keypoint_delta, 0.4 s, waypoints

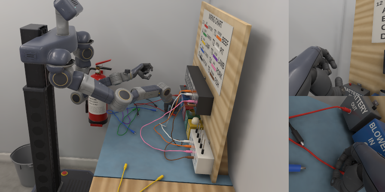R 207 790 1486, 0 100 1, 65 -1 76, 0, tips 18 37 107, 19 53 108, 6 44 74, -10 40 66, -21 39 60. L 88 562 1584, 94 34 7, -19 69 -70, 11, tips 18 -28 106, 18 -66 108, 6 -44 75, -10 -40 66, -21 -39 60. Base. Camera 786, 3 41 91, 100 -7 0

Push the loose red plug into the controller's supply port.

R500502500500500499500500499t500504498i501495498m500500500r500500500l500500500 L500500500500503497501497503t500500500i500500500m500500500r500500500l500500500 B500500500
